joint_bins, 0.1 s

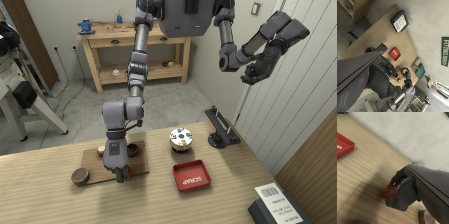R joints 39 17 59 13 -61 1, 670 -443 43, 0 0 -100, 99 -17 0, 36, tips 15 22 124, 23 73 125, 5 73 125, -12 41 58, -27 39 53. L joints 43 -8 103 49 -110 116, 591 18 352, 0 -100 0, -39 0 92, 37, tips 15 -21 125, 23 -73 126, 5 -73 125, -11 -40 66, -27 -38 59. Torso joints 657. Base. Camera 1016 -390 600, -73 22 -65, 28 96 2

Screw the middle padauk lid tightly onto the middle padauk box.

126 131 140 131 119 130 55 128 128 128 128 128 128 128 128 128 128 128 128 128 128 128 128 128 128 128 128 128 98 128 128 128 128 128 128 128 128 128 128 128 128 128 128 128 128 128 128 128
